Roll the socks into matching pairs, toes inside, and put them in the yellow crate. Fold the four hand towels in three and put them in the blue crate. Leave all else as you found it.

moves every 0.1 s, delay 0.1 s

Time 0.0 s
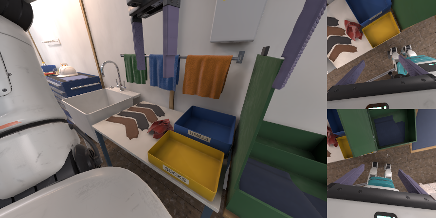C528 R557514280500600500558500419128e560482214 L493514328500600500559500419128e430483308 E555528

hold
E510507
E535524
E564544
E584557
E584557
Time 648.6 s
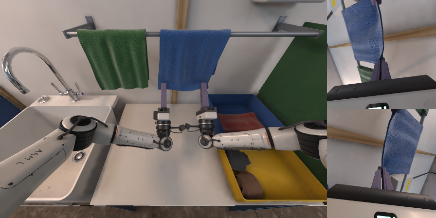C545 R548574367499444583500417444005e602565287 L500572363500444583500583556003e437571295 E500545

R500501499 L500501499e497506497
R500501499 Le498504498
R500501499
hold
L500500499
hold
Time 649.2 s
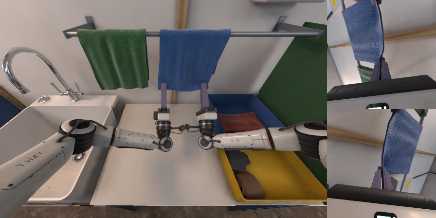C545 R548574366499444583500417444005e602565287 L500572363500444583500583556003e436574294 E500545

hold
hold
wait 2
R500502496493500500500 L499502497493500500490
R500504492486501500500 L499505494486500500500
R500504490483500500500 L499505491484500500500
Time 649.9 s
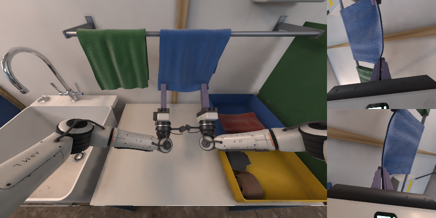C545 R548575365500451587500413451005e604564286 L500573362500451587500587549003e434574294 E500545

R500504490483500500500e517484492 L499505492484500500500
R500505491484500500500e515484493 L499505493483500500500
R500505491484500500500e513486493 L499505492483500500500
R500505491484500500500 L499505492484500500500
R500505491483500500500 L500505492484500500500e495494502
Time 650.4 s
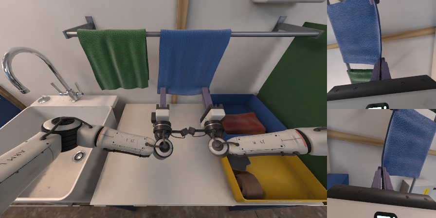C545 R548577360500480598500402480005e613556282 L500576357500481598500598519003e427571294 E500545

R500504491483500501500 L499506493484500500500
R500504491484500501500 L499505493484499500500
R500505491484500500500 L499505492483499500500
R500505490483500500500 L500506491483500500500
R500505488484500500500 L499506490484500500500
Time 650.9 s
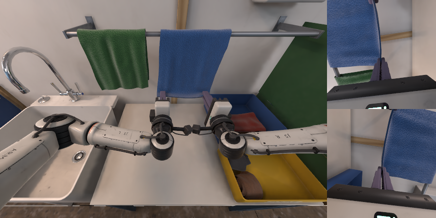C545 R548580354500512599500401512005e619549278 L499579353499512599500599488003e425569294 E500545

R499506486484500500500e504482498 L498507488484500500500
R500507486484500500500e503483498 L498507487484500500500
R500507486484500500500 L498507487484500500500
R499506486484500500500 L498507487484500500500
R499506486483500500500 L498507487484500501500e504496502
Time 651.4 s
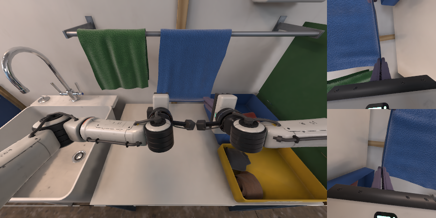C545 R548583347499541591500409541005e621541276 L498582346500542591500591458003e425569295 E500545

R500507485483500500500 L498507487484500501500
R500507484484501500500 L498507486484499500500
R499509481484501500500 L498510482484500500500
R499510477483500500500 L498511477484500500500e503497502
R499511474483500500500 L497511474483500500500e501490504
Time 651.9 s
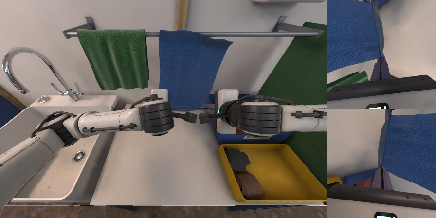C545 R547587337500567574500426567005e621534275 L497587337500567574500574433003e427569295 E500545

R499512474483500500500 L497511474483500500500e501491503
R499512474483500500500 L497511475483499500500e499490504
R499511474483500500500 L497511475483499501500e499489504
R499511473484500500500 L497511474485500501500e497490503
R498510473486500500500 L498510473487500500500e497493502
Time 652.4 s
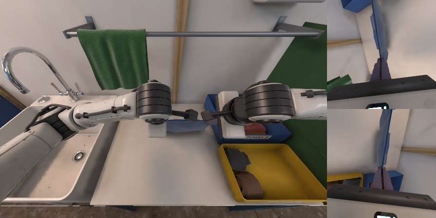C545 R547593322500587550500450587005e621531275 L496593322500587550500550413003e427564297 E500545

R498510473488500500500 L498510472487500500500e497497501
R499510473488500500500 L498510473487500500500e498497500
R499510473487500500500 L498510473487500500500e496494501
R499510473487500500500 L498509473488500500500e496494501
R499508475489500500500 L498508475489500500500e496493501
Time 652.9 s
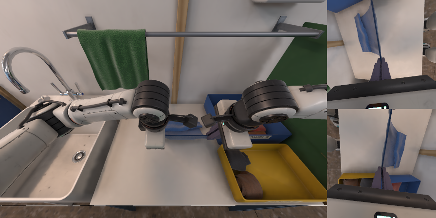C545 R546598309499595530500470595005e621531276 L495598308500595531500531405003e426560298 E500545

R499507477490500500500 L498507477490500500500e496491501
R499506478490500500500 L499506478490500500500e496492501
R499506478491500500500 L499506478490500500500e496491501
R499506478491500500500 L498506478490500500500e496490501
R499506479491500500500 L498505479491500500500e496491501
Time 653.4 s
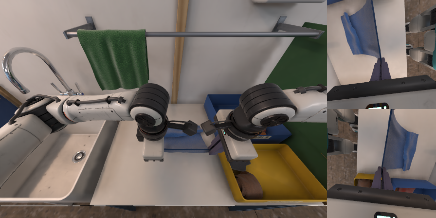C545 R546603294500599510499490599005e620532276 L495603294500599511500511401003e423556298 E500545

R499503487494500500500 L499503487494500500500e498495500
Le499498500
hold
hold
hold
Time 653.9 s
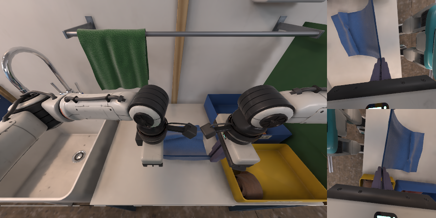C545 R545603290500600504499496600005e620533277 L495604289500600504500504400003e422553299 E500545

hold
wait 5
R498491509503500500500 L498491509503500500500e496481502
R496481518505500500500 L496481518506500500500e492462503
R495477522506500499500 L495477522506500500500e491462501
R495478522507500499500 L494477522506500500500e492475500
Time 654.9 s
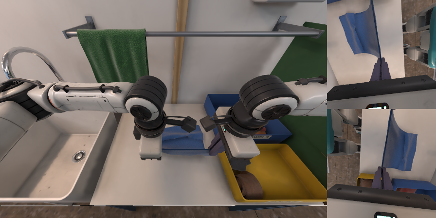C545 R544598295499600509500491600005e619530278 L493598295500600510500510400003e421545300 E500545

R495478522507500500500 L494478522506500500500e493479498
R495478522507500500500 L495478522507500500500e492472496
R495478522507500500500 L495478522507500500500e494475496
R495477522507500500500 L494477522507500500500e494483496
R493475524509500500500 L493475524509500500500
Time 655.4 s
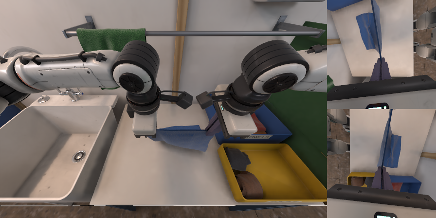C545 R541585307500598522500478598005e615525280 L490585307500598522500522402003e416531298 E500545

R492475524511500500500 L492475524511500500500
R492474525512500500500 L492473525512500500500
R492473525512500500500 L492473525512500500500
R492474525512500500500 L492474525512500500500
R492474526512500500500e492488502 L491474526512500500500
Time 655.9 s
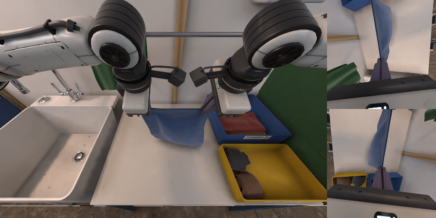C545 R536571321500591541499459591005e611518282 L486572321500591541500541409003e412523295 E500545

R492474525512500500500e492487501 L492473526512500500500
R492473525512500500500 L492473525512499500500
R493474524511500500500 L493474524512500500500
R494476523511500500500 L493476523511500500500
R494476522512500500500 L493476522511500500500
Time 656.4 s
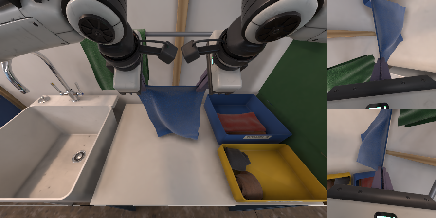C545 R532558333500582557500443582005e606512284 L482558333500581558500558419003e408518292 E500545

R494475522512500500500 L494476522511500500500
R494476522511500500500 L494475522511500500500
R495477521510500500500 L494476521511500500500e494492494
R496480516509500500500 L496480516509500500500
R498482510507500500500 L498483510507500500500
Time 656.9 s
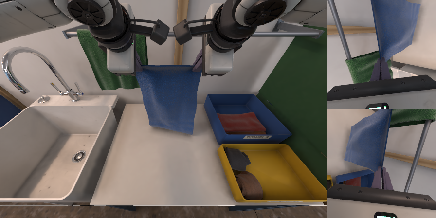C545 R529544346500567574500426567005e603509285 L478543346500567574500574433003e405515289 E500545

R499484507506500500500 L499484507506500500500
R499484506506500500500 L498484506506500500500
R498484506506500500500e499493497 L498484506506500500500
R499485506505500500500 L499485506505500500500
R500491504503500500500 L499491504503500500500
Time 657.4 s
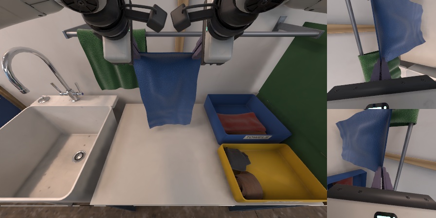C545 R528534350500559581500419559005e601506284 L477535350500559581500581441003e405512288 E500545

hold
hold
hold
hold
hold
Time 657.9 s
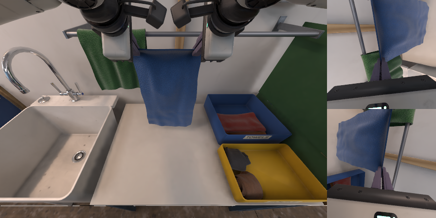C545 R528533351500558582500418558005e601506284 L477533351500558582500582442003e404512288 E500545

hold
hold
hold
hold
hold
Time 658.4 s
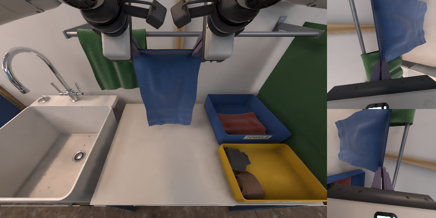C545 R528533351500558582500418558005e601506284 L477533351500558582500582442003e404512288 E500545

hold
hold
hold
hold
hold
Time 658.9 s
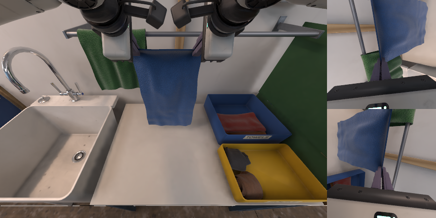C545 R528533351500558582500418558005e601506284 L477533351500558582500582442003e404512288 E500545

hold
hold
hold
hold
hold
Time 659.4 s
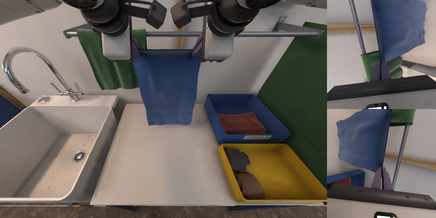C545 R528533351500558582500418558005e601506284 L477533351500558582500582442003e404512288 E500545

hold
hold
hold
hold
hold
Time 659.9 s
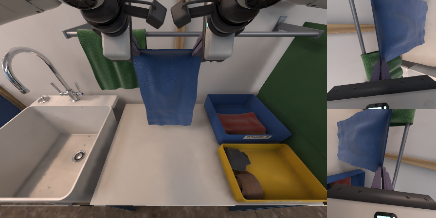C545 R528533351500558582500418558005e601506284 L477533351500558582500582442003e404512288 E500545

hold
R499503501501500500500 L499501501
R499506502 L499502502501500500500
R499508502501500500500 L498503502
R499508502 L498503502501500500500
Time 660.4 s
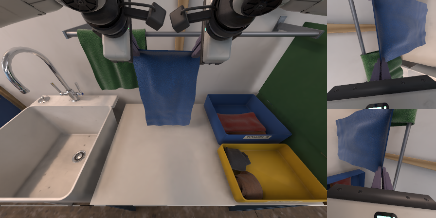C545 R527535351500557582500418557005e601506284 L477534351500557582500582443003e404512288 E500545

R498508502501500500500 L498503502
R498508502 L499504502
R499512498499500500500 L499509498499500500500
R500517494496500500500 L500516494496500500500
R501519493494500500500 L500519493495500500500
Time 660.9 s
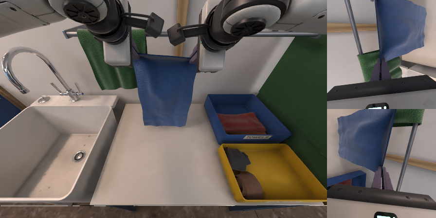C545 R526541351499558581500419558005e601508286 L476538351500558581500581442003e403514288 E500545

R501519493494500500500 L500519493494500500500
R500519492494500500500 L500519492494500500500
R500520491494500500500 L500519491494500500500
R500521488492500500500 L499521487493500500500
R500521484491501500500e500501501 L499522483491500500500
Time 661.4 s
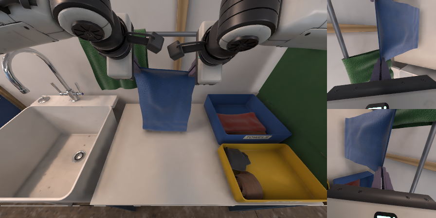C545 R527552347499567574500426567005e601512287 L476549347500567574500574433003e403517289 E500545

R500521481491501500500 L500522481490499500500
R500522481491500500500 L500522480491499500500
R501523481490500500500 L500523480491500500500e499503500
R501522481490500500500 L499523481490500500500
R500522481490500500500 L499522481490500500500
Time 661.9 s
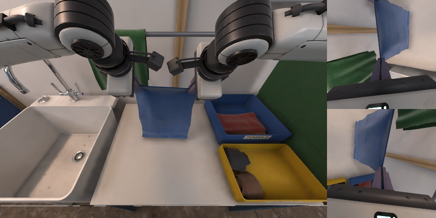C545 R527564337500579561500439579005e602514288 L476561336500579562501562421003e402520290 E500545

R500521482491500500500 L500522480490500500500
R500520481491500500500 L500520480490500500500
R500519480490500500500 L500519480491500500500
R500518479490500500500 L499518479491500500500
R500518479491500500500 L499518479490500500500
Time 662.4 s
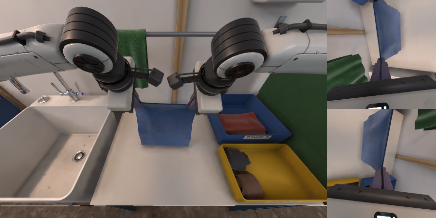C545 R527576326500589546500454589005e602518289 L476573325500588547501547412003e402524290 E500545

R500517480491500500500e500503501 L500518480490500500500
R500517480490500500500 L500518480491500501500
R500518479490500500500 L500518479491500501500
R500519479491500500500 L500518479490500500500
R500518480491500500500 L499518479490500500500
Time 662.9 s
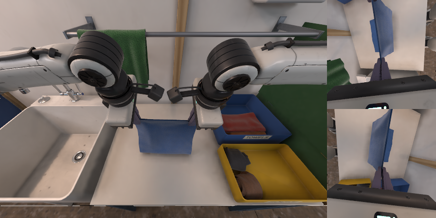C545 R527586314500595531500469595005e602522290 L476583313500595531500531405003e402529291 E500545

R500517480490500500500 L499518479491500500500
R500517480491500500500 L500517480492500500500
R500517479493500500500 L500517480492500500500
R500517479493500500500 L500517479492500500500
R500517479493500500500 L500517479493500500500
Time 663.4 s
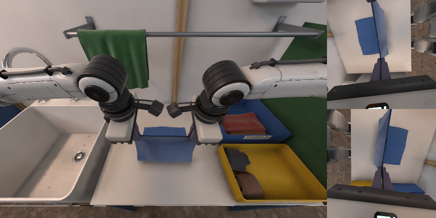C545 R527595303500599516500484599005e602527291 L476593302500599516500516401003e402535292 E500545

R500517479493500500500 L500517479493500500500e500507500
R500517479492500500500 L499517480493500500500
R500517479492500500500 L499517480493500500500
R500515481494500500500 L500515481493500500500
R500509488496500500500 L500509488495500500500
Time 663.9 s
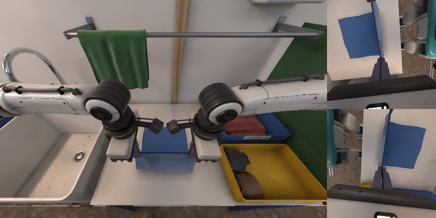C545 R527604292500600503500497600005e602533292 L476602291500600504501504400003e401540292 E500545

hold
hold
L500500500
hold
hold
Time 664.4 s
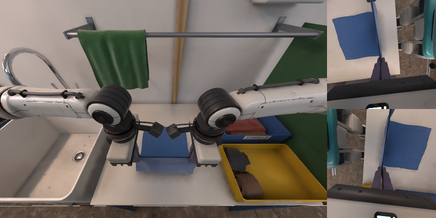C545 R527607289500600500500500600005e602535292 L476604288500600500501500400003e401542292 E500545

hold
hold
hold
hold
hold
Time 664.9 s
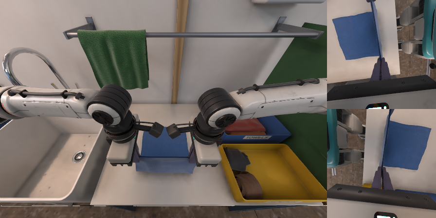C545 R527607289500600500500500600005e602535292 L476604288500600500501500400003e401542292 E500545

hold
hold
R500507500497500500500 L500507500497500500500
R501514500495500500500e500506500 L500514501494500500500
R501516500494500500500 L500516502494500500500
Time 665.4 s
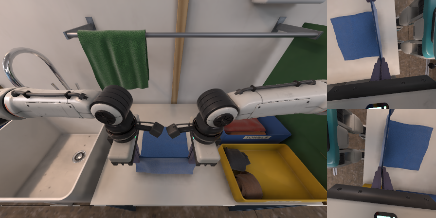C545 R527609289500600497500503600005e602535293 L476606289500600497500497400003e401543292 E500545

R500515500494500500500 L500516501494500500500
R500515499494500500500 L500516500494500500500
R501515500494500500500 L500516501494500500500
R501516504494500500500 L500517506494500500500
R500518509494500500500 L500519510494500500500
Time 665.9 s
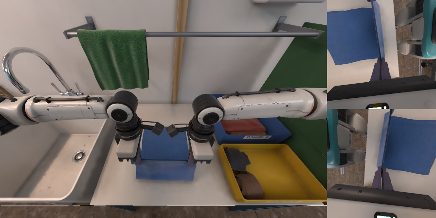C545 R527617289500599486500514599005e601540293 L476615290500599485500485401003e402549291 E500545

R500519511494500500500 L500520512494500500500
R500518511494500500500 L500519512494500500500
R500518510494500500500 L500519512495500500500
R500518510494500500500 L500519512495500500500
R500516511495500501500 L500517512495500500500
